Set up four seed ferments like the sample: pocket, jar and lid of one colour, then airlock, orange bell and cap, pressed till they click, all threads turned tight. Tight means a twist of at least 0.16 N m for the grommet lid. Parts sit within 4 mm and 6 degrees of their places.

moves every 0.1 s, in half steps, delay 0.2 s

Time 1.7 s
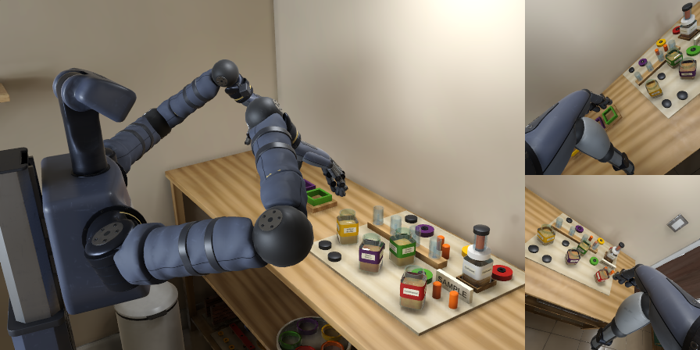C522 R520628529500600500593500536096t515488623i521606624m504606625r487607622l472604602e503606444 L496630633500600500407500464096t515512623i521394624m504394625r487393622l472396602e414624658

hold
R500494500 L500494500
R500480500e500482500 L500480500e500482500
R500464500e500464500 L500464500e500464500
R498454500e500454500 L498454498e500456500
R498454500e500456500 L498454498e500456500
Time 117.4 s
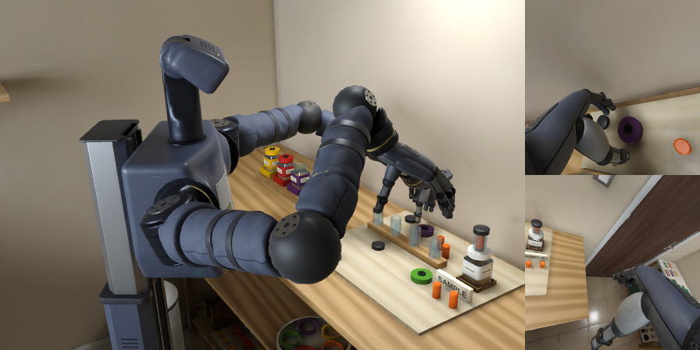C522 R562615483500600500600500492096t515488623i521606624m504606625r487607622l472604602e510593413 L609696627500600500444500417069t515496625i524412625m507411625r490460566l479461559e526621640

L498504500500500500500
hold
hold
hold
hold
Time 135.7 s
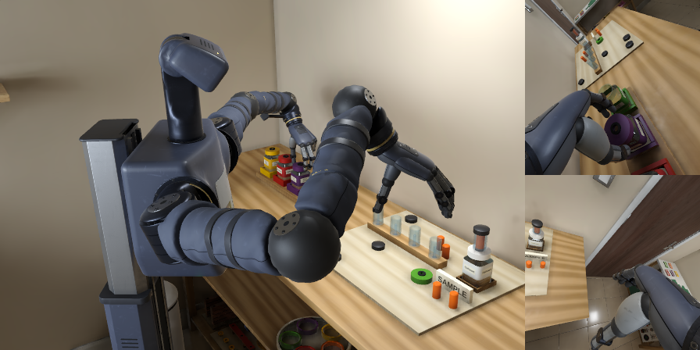C522 R562615483500600500600500492096t515488623i521606624m504606625r487607622l472604602e510593413 L523680709500600500448500585067t517495625i523413625m505413625r490458559l478460553e474617666

L527448448502464502500t499499500r500500502l500500502
L537464429502458498500r500500502l500500502
L544488412500456498500
L550502398498454498500r500500502l500500502
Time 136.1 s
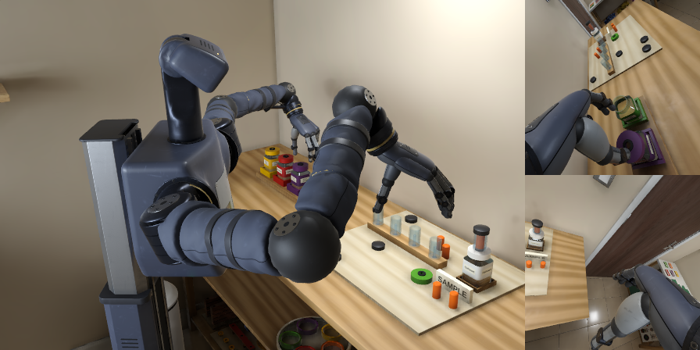C522 R562615483500600500600500492096t515488623i521606624m504606625r487607622l472604602e510593413 L527670700499600501431499572069t516495625i524412625m506411625r490459563l479461557e455620666

L554508393498450498500
L555510389498448498500e463498491
L555510389498448500500e484488497
L554512391498450500500e504480502
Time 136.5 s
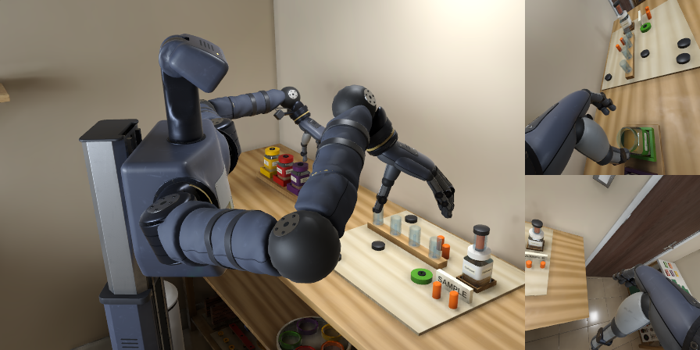C522 R562615483500600500600500492096t515488623i521606624m504606625r487607622l472604602e510593413 L538670679499600501410499543069t515495625i524412625m506411625r490459565l478461559e444620664

L552512396498452498500e518480506
L549510400498454498500e535486507
L547508404498454500500e555494511
L549508402498452500500
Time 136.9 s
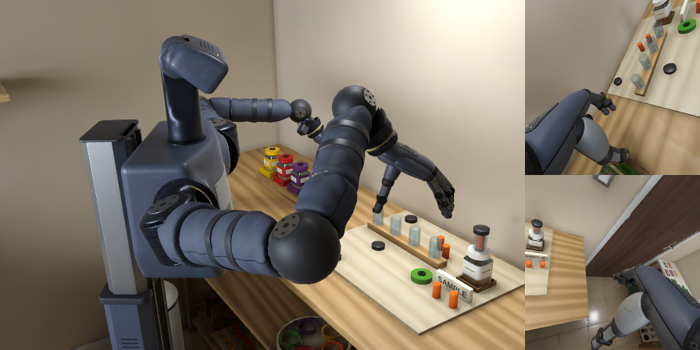C522 R562615483500600500600500492096t515488623i521606624m504606625r487607622l472604602e510593413 L549673656500600501400500508069t515495625i524412625m506411625r490459566l478461559e448616665

L552510398500450500500
L554510395500448498500
L554510393500448498500
L554510393500446500500
